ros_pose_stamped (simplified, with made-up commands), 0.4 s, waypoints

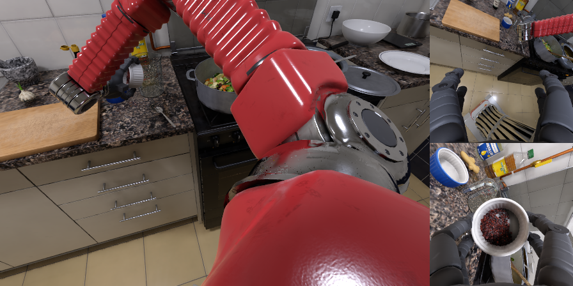R 600 -502 167, 31 -90 -30, -17 -36 92, 78, tips 19 -49 147, 18 45 147, -18 44 147, -18 -47 146. L 427 5 299, 31 -68 -67, -63 -67 40, 126, tips 18 74 147, 18 -74 147, -18 -74 147, -18 74 147. Camera 63 -72 494, 33 -62 -71, -88 -47 0
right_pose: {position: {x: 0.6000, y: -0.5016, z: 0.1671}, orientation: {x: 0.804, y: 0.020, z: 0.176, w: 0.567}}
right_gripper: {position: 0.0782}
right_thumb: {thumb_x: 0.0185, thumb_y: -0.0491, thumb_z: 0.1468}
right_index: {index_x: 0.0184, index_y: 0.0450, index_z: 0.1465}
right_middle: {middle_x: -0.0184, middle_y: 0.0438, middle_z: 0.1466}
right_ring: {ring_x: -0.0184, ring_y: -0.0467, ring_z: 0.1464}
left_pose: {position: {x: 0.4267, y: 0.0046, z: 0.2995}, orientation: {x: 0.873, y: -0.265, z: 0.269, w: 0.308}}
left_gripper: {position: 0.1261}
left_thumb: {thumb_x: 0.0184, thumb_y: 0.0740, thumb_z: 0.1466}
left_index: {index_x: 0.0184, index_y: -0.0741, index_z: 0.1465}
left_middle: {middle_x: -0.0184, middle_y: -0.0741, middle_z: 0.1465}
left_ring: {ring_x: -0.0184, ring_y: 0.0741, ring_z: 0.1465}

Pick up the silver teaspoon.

right_pose: {position: {x: 0.5942, y: -0.5194, z: 0.1616}, orientation: {x: 0.782, y: 0.034, z: 0.166, w: 0.600}}
right_gripper: {position: 0.0633}
right_thumb: {thumb_x: 0.0184, thumb_y: -0.0380, thumb_z: 0.1466}
right_index: {index_x: 0.0184, index_y: 0.0225, index_z: 0.1438}
right_middle: {middle_x: -0.0184, middle_y: 0.0232, middle_z: 0.1444}
right_ring: {ring_x: -0.0184, ring_y: -0.0217, ring_z: 0.1434}
left_pose: {position: {x: 0.4262, y: 0.0052, z: 0.2991}, orientation: {x: 0.873, y: -0.265, z: 0.269, w: 0.308}}
